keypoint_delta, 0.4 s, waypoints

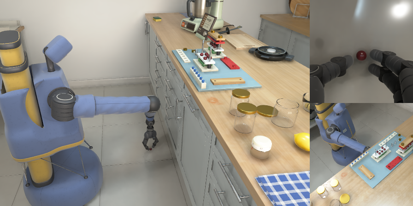R -37 1483 1876, 0 100 0, -92 0 -38, 28, tips 0 -26 176, 15 25 178, -15 25 178. Base. Camera 1518, 0 48 87, 100 0 0

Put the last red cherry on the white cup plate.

R500512500497499498505500502t500500500i500500500m500499500 B500500500
